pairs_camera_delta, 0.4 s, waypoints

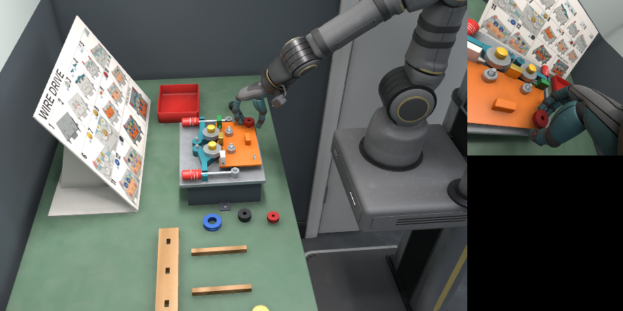R 38 -80 1099, 2 76 65, -88 -29 37, 30, tips 13 18 104, 20 60 105, 5 61 105. Base. Camera 1583, 0 -76 -66

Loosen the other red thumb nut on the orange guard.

position x=-3 y=-1 z=-1 rotation rx=+0.9 ry=+47.9 rz=+42.9 thumb thumb_x=+0 thumb_y=+0 thumb_z=+0 index index_x=+0 index_y=+0 index_z=+0 middle middle_x=+0 middle_y=+0 middle_z=+0 | base forward=+0 left=+0 turn_left=+0.0
